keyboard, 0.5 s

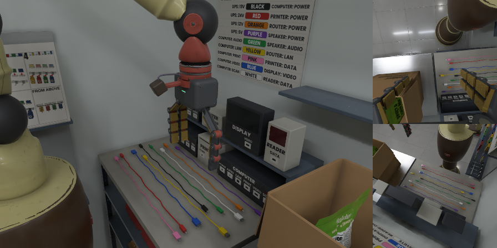R 19 305 538, 0 100 0, -50 0 87, 132. Base. Camera 660, 0 40 92, 100 0 0

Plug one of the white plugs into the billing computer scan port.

> d51 f89 w64 e29 l1 x40
